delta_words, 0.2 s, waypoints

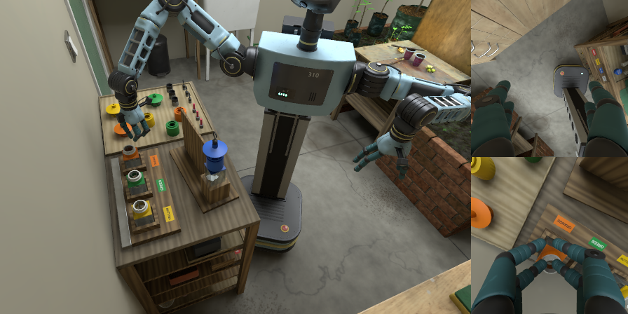R -327 736 767, 0 100 -1, 79 0 -61, 9, tips 18 -13 129, 19 12 128, -19 11 129, -19 -12 128. L 480 639 564, 0 100 0, -98 0 19, 112, tips 19 66 131, 19 -66 131, -19 -66 131, -19 66 131. Base. Camera 1708, 4 74 68, 100 -5 0

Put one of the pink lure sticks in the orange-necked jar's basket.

R right 4 down 1 away 5 cw 1 open 12t500494502i500507502m500508502r500493502 L near 1 tipaway 0 B500500500
